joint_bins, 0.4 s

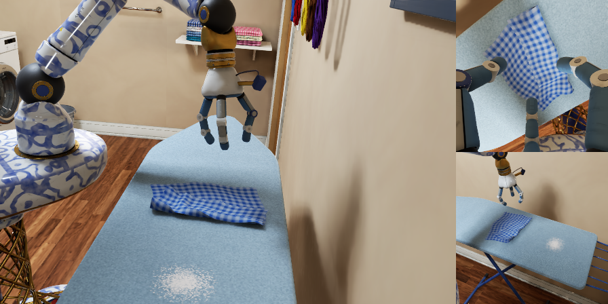R joints 15 36 -69 93 33 62 109, 278 -464 1040, -1 -23 -97, -95 30 -6, 71, tips 0 -44 147, 38 22 147, -38 22 147. Torso joints 512. Camera -280 -1064 1358, 63 67 -39, 75 -66 7

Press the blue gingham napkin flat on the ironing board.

175 135 148 76 150 168 127 154 128 124 128 131 130 128 124 130 128 128
